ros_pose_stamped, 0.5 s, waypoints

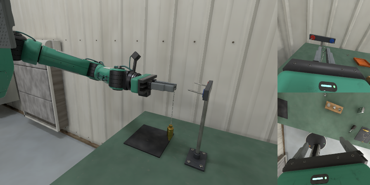R 493 -303 1220, 0 0 -100, 0 -100 0, 110. L 775 14 1091, 89 -45 0, -45 -89 0, 16. Base. Camera 682 -452 1217, -2 95 -30, 100 3 3
right_pose: {position: {x: 0.4930, y: -0.3027, z: 1.2201}, orientation: {x: -1.000, y: 0.001, z: 0.001, w: 0.001}}
right_gripper: {position: 0.1100}
left_pose: {position: {x: 0.7750, y: 0.0139, z: 1.0909}, orientation: {x: 0.689, y: -0.165, z: 0.687, w: 0.164}}
left_gripper: {position: 0.0164}
base: {forward: 0.0000, left: 0.0000, turn_left: 0.000}

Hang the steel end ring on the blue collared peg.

right_pose: {position: {x: 0.4929, y: -0.3026, z: 1.2202}, orientation: {x: -1.000, y: 0.001, z: 0.001, w: 0.001}}
left_pose: {position: {x: 0.7759, y: -0.0264, z: 1.1015}, orientation: {x: 0.689, y: -0.165, z: 0.687, w: 0.164}}
left_gripper: {position: 0.0081}
